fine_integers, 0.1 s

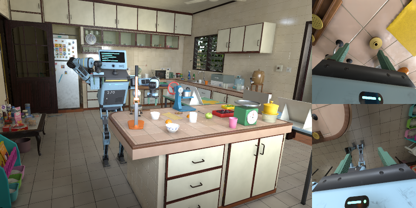R 339 -236 322, 0 1 -100, 0 -100 -1, 79. L 597 291 118, -1 0 -100, 86 51 0, 84. Base. Camera 2629 -630 603, -88 42 -21, 42 91 3
33857,-23559,32191,-31301,2,-10,7899,59675,29125,11786,-15514,-27241,-23,8422,0,0,0

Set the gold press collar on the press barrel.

33902,-23610,32179,-31303,0,4,7899,63508,30675,8793,-15533,-27267,-98,8422,1,-3,1
